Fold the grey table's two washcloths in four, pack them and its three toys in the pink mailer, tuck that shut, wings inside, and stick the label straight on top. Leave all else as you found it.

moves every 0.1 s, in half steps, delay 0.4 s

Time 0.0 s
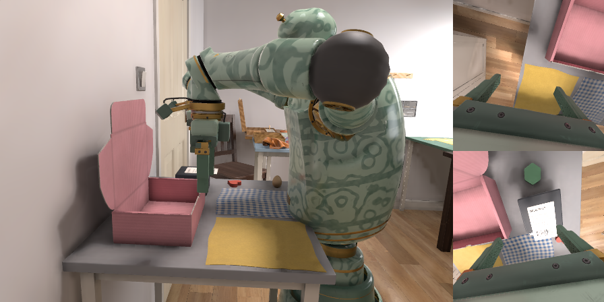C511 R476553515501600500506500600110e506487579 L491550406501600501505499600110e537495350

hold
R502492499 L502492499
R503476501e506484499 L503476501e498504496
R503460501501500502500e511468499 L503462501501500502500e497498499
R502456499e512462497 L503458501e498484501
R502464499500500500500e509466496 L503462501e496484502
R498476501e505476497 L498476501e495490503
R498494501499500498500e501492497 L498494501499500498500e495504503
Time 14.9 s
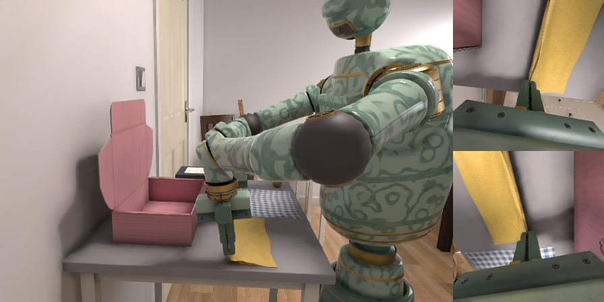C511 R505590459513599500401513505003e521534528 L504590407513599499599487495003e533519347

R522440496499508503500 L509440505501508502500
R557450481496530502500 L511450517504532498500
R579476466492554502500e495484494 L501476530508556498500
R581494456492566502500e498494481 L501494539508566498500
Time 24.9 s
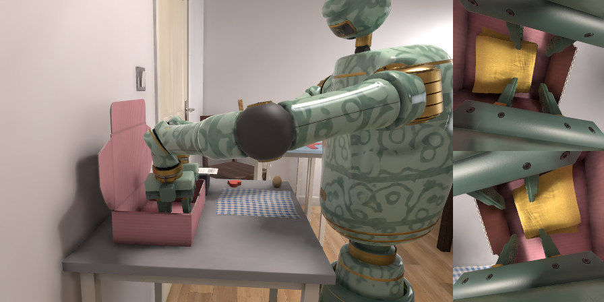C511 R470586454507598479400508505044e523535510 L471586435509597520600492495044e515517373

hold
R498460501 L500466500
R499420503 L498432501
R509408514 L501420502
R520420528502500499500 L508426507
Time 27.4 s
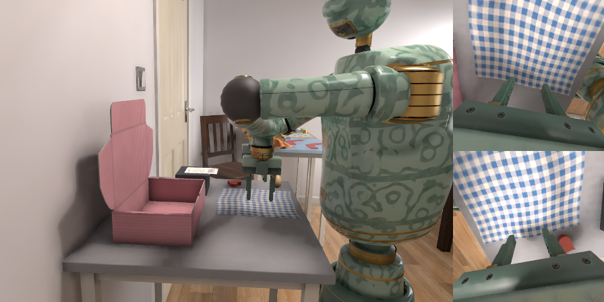C511 R530584526499600499400499507055e567538588 L528584475500600500600500492055e509507408

R497550490 L493546495
R498544492 L495542494
R499526498 L496526497
R500518500 L502520499
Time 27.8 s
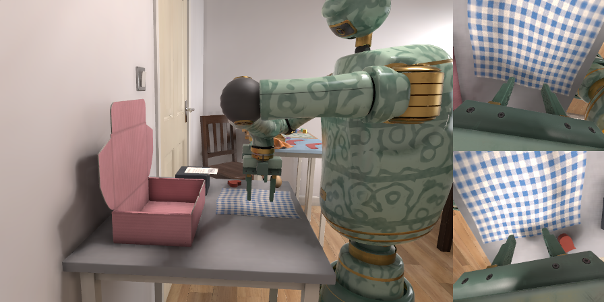C511 R530585526500600500400500507055e567539587 L528585475500600500600500492055e509509408

R502516499e510514493 L503516501
R500518500 L500510500
hold
hold
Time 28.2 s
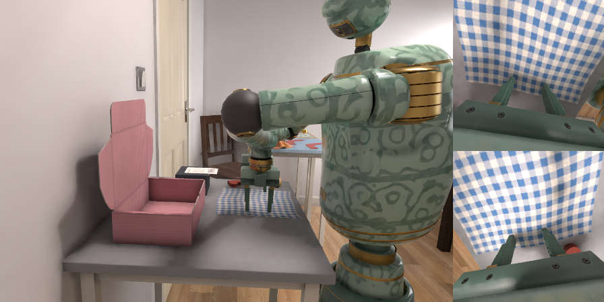C511 R530594525500600500400500507055e569543585 L527593474500600500600500492055e509514408

R500514500499502503490 L498508501500500500490
R500512500499502503490 L498508501500500500490
R500512500499500503490 L500510500501500502490
R500514500498500501490 L500510500501500502490
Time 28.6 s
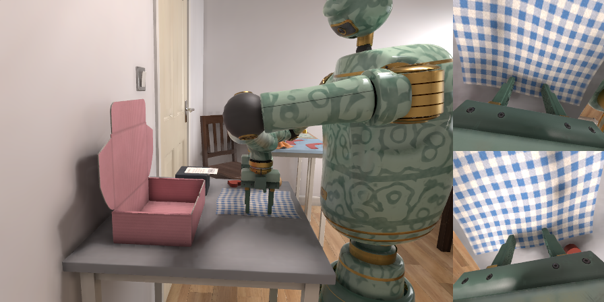C511 R530594525501600501400501507055e569544584 L527594474500600500600500492055e510515408

R498514501498500501490 L498512501500498500490
R498516501501500502490 L497514499500498500490
R498516501501500502490 L497514499500500500490
R498512501498500501490 L497510499498500501490
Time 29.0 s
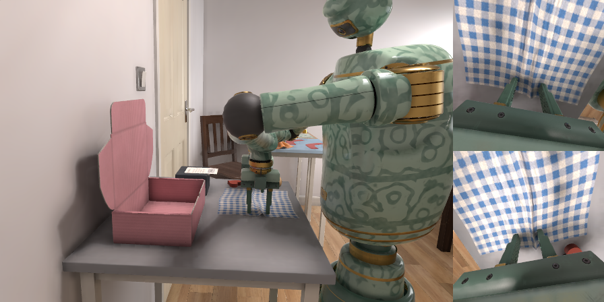C511 R530594525500600500400500508035e569544585 L527594474500600500600500492041e510515408

R498490501498500501492 L497488499498500501490
R498468501500500500492 L497464499500500500491
R500468500501500502495 L500466500503500501494
hold
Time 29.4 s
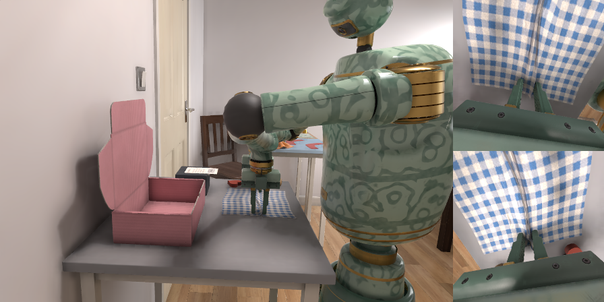C511 R530594525500600501400500508017e569544585 L528594474500600500600500492018e510515408

L500498500500500500495
hold
R500498500
hold
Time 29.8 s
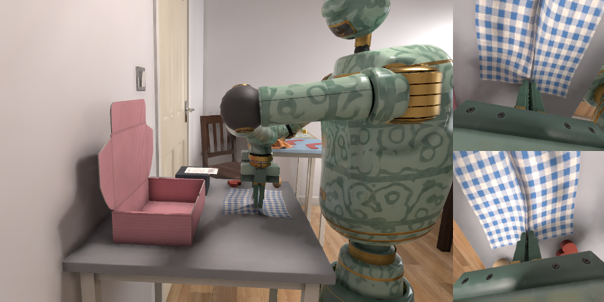C511 R530589525500600501400500508003e567541586 L527589474500600500600500492004e509511407

hold
hold
R511464499499500485500 L513462500499500485500
R524430499499500470500 L528426498498500468500
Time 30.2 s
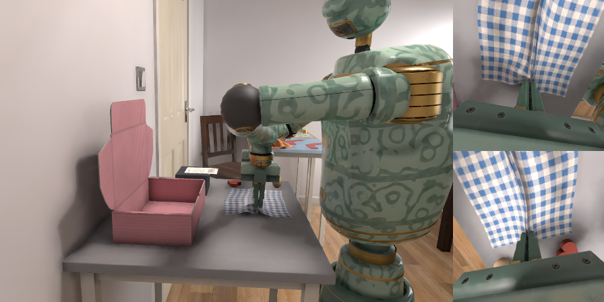C511 R530589525500600500400500508003e567541586 L527589474500600500600500492002e509511407

R533422499497498462500 L536420496497500462500
R538426501498496459500 L543428497496498460500
R541428502498496459500 L547430497496496460500
R538436501498496463500 L545436496498496463500
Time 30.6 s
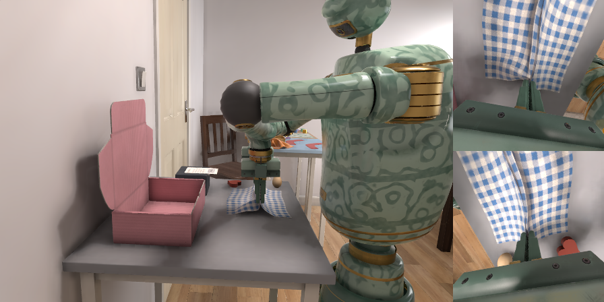C511 R532581525510599500401510508003e562536587 L530581474511599500599489492002e509506406

R525460501499498476500 L527460496498498477500
R507488501 L505490497
R486520503 L485522501
R466544503 L467546501
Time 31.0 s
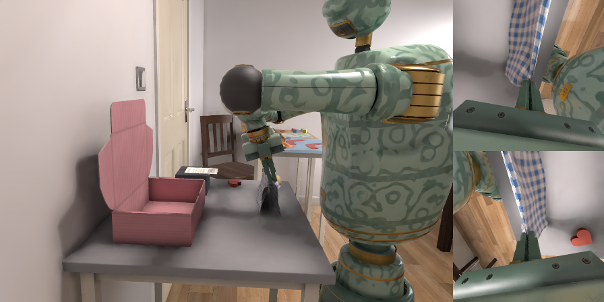C511 R540566525538593498408538505003e555524588 L539566473539592499592461495002e508501404

R453552503500498504500 L453552500501500506500
R445550502501500511500 L447550501502500513500
R441546502502500517500 L443548501501500515500
R439544503501500520500 L438546501500500518500
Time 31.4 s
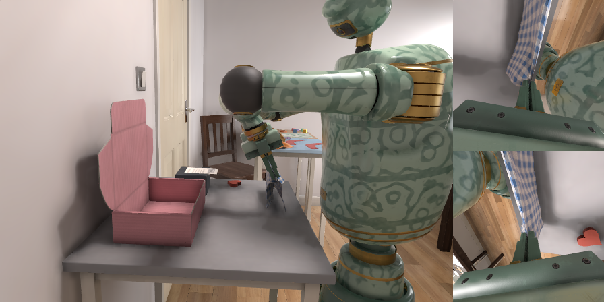C511 R538569525542591498410542505003e553525586 L536569473543590498590457496002e508505404

R439544503501500520500 L438544501501500520500
R441542502501500520500 L441544502502500521500
R444540503502500521500 L443542501500500522500
R446538504502500521500 L445538502500500522500
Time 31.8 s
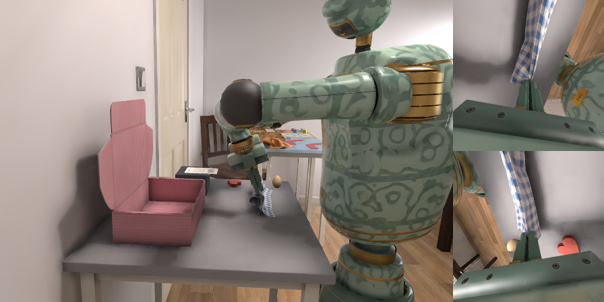C511 R525579526533594498406533504003e552533582 L524579474534594499594466495002e509510405

R459526502502500521500 L459526502501500520500
R474512502502500519517 L473514500501500520517
R482504500502500519500 L482506500501500520500
R482500500501500520500 L482500500502500519500
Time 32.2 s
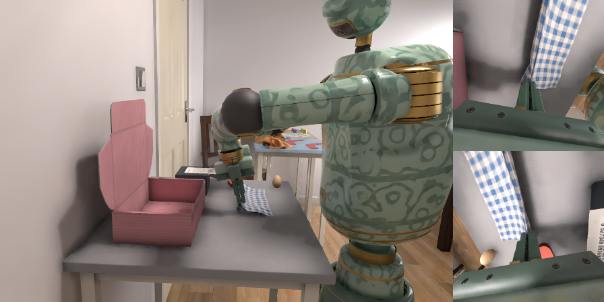C511 R513588526520598499402520504003e552540578 L511588474520598499598480495002e509514406

R472494502501500515500 L471494501501500515500
R465484501501500511500 L466486503501500511500
R484460499499498507500 L488460503501498506500
R509440496499492503500 L523438502502492504500
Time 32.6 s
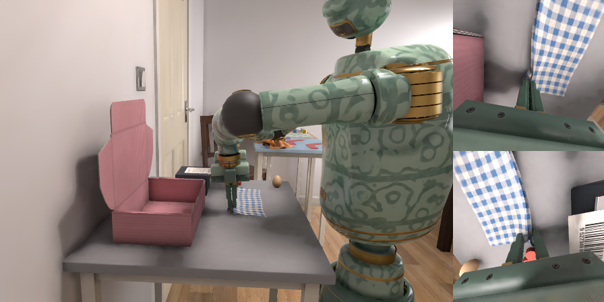C511 R508590526507600500400507505020e554543577 L507590474507600500600493495002e509514406

R512450483496468502500 L560450513504468503500
R500476469493444499500 L579478526507444501500
R498492459492436497500e481520474 L580494537509436500500
R503500456492434497513e482526469 L575500539508432503513
